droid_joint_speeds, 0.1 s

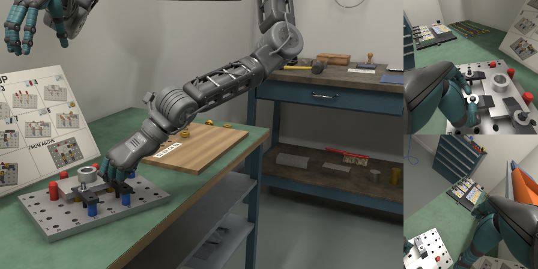R joints 47 7 -38 89 12 -93 37, 634 -48 371, 0 0 -100, 100 0 0, 96, tips 15 -12 123, 21 106 124, 4 106 125, -13 107 122. L joints 30 21 -48 65 60 -38 7, 575 62 69, -18 -42 -89, -94 33 4, 11, tips 18 -25 107, 18 -58 108, 6 -45 65, -11 -42 58. Torso joints 552. Base. Camera 1303 565 471, -88 -35 -32, -38 93 1

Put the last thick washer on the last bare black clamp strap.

[0.00, 0.00, 0.00, 0.00, 0.00, 0.00, 0.00, 0.00, 0.000, 0.000, 0.000, 0.000, 0.000, 0.000, 0.000, 0.000, 0.000, 0.000, 0.000, 0.000, -0.01, -0.03, 0.00, -0.07, 0.03, 0.04, -0.07, 0.92, 0.000, 0.000, 0.000, 0.000, 0.000, 0.000, 0.000, 0.000, 0.000, 0.000, 0.000, 0.000, 0.000, 0.000, 0.000, 0.00]
